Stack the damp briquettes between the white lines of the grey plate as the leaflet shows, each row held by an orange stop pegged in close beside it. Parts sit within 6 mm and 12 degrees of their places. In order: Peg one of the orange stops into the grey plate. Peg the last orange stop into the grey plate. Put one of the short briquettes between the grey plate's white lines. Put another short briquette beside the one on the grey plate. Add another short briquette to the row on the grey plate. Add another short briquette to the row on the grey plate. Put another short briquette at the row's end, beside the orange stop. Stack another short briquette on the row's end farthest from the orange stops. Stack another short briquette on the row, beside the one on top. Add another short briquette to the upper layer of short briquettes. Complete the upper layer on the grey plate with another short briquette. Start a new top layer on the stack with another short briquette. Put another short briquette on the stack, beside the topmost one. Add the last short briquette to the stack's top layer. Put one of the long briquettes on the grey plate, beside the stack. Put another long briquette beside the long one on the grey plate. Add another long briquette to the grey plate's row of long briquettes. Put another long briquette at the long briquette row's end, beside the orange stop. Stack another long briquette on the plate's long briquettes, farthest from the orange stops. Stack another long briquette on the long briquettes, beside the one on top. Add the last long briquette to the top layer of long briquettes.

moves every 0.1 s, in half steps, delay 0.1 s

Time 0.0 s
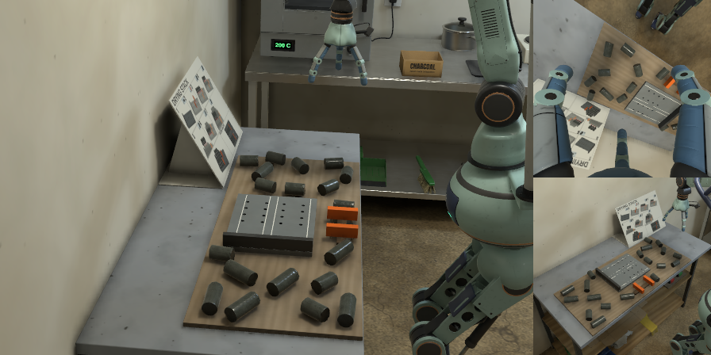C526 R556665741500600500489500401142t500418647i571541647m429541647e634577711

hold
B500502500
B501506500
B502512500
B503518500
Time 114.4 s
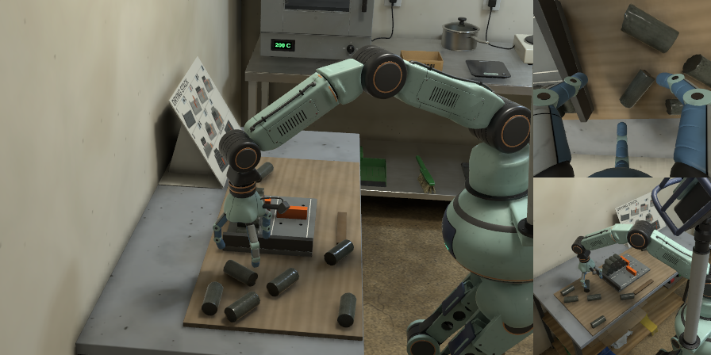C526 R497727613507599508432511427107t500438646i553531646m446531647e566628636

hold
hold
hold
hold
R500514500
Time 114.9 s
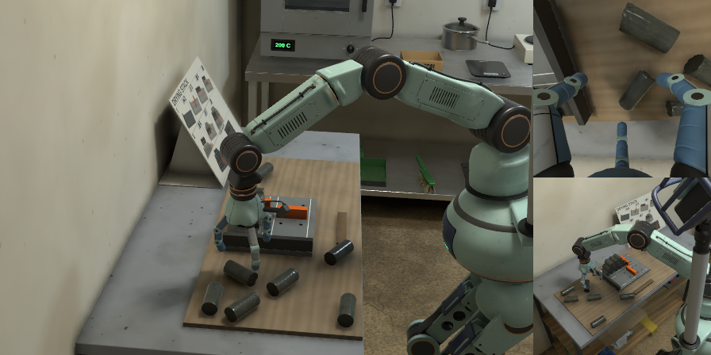C526 R497728613507599508431510428107t500438646i553531646m446531647e566629636

R500530500500498500500t500501500i498499500m501500500
R502538501t500505500i494497500m506497500
R502538501i495498500m504498500
R500528500t500511500i489494500m510494500
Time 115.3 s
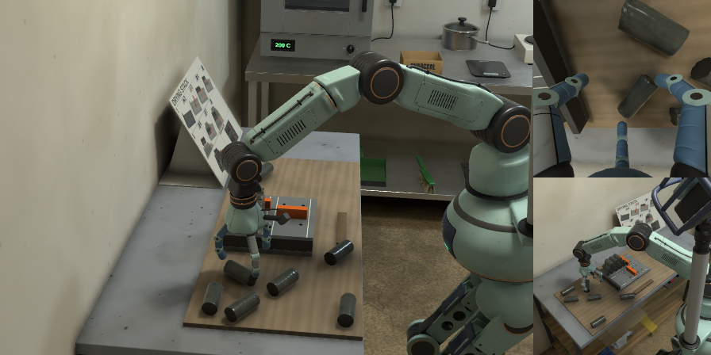C526 R497733613507599508432510427104t500440646i551529646m448530647e565631635

R500520500i489494500m510494500
R500510500t500507500i501500500m510494500
R500506500t500505500i502502500m499501500
hold
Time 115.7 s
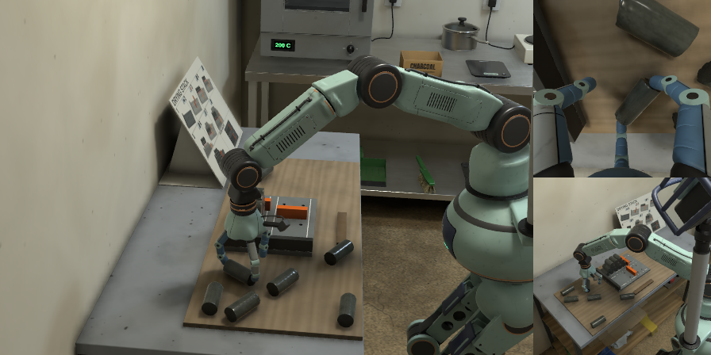C526 R497737613506600507432510427087t500451646i547526646m455525647e564634635

R500504500t500499500i498500500m502500500
Rt500502500i493497500m508497500
Rt500504499i491495500m510495499
hold
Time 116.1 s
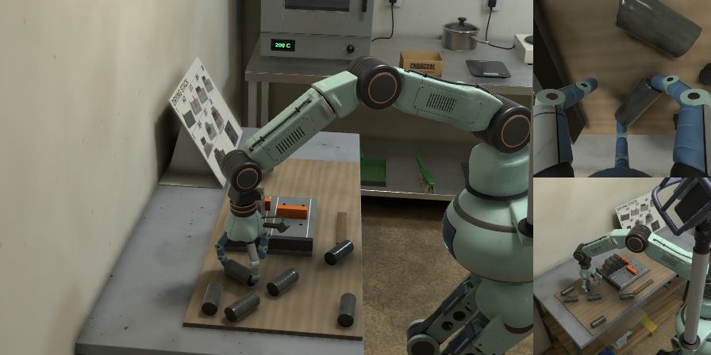C526 R497738613507599508432510427085t500454646i547526646m455525647e564634635

Rt500503500
hold
R500494500
R500478500
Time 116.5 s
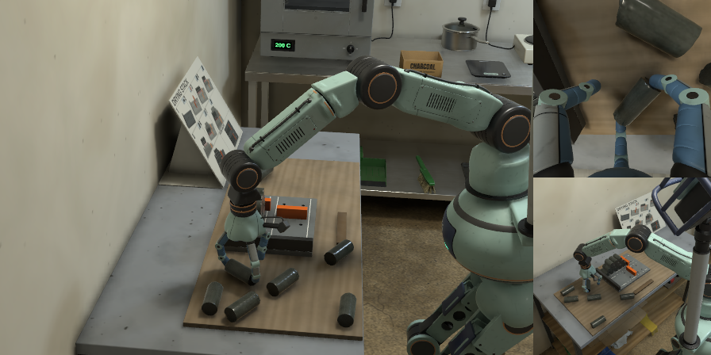C526 R497738613507599508432510427080t500458646i547524646m456523646e564634635

R502458501
R508440512499494502500
R520432528496486502500
R538436557493472505500
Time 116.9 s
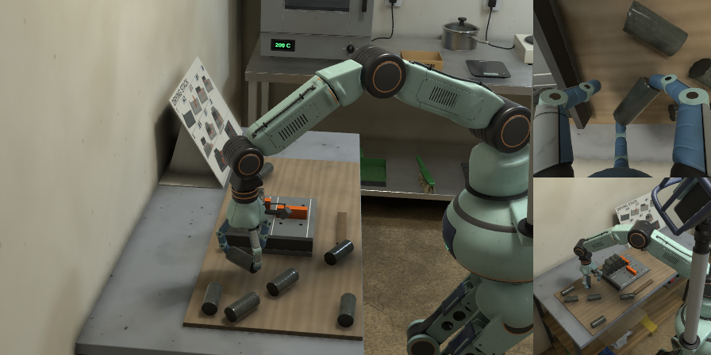C526 R498728615506600507434509425080t500458646i547524647m456523646e566628636

R553450579492460506500
R561468591490454505500
R564482596489452504500
R564500596490452502500
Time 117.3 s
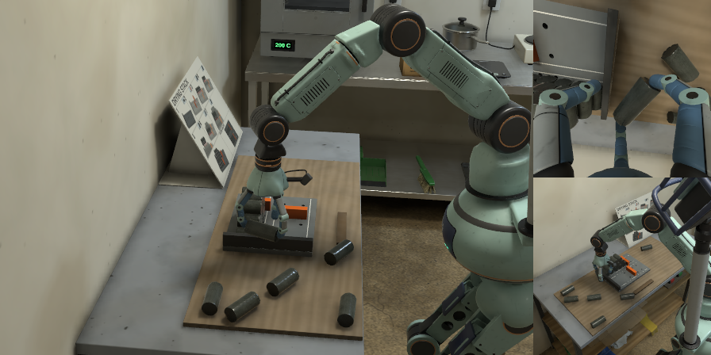C526 R510719632500600501459500409080t500458646i547524647m456522646e577608647

R558514588490456502500
R543526567492466501500
R527528542496478499500
R513520519498490499500
